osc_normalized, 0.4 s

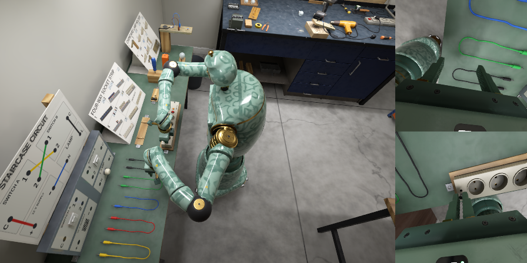R 393 130 83, 0 -1 -100, 0 -100 1, 8. L 394 344 90, 0 1 -100, 100 1 0, 72. Base. Camera 219 722 1085, 0 -56 -83, -99 -8 6

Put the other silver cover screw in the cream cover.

[0.013, -0.002, -0.010, 0.000, 0.000, 0.000, 1.00, 0.000, 0.000, 0.000, 0.000, 0.000, 0.000, -0.30, 0.000, 0.000, 0.000]
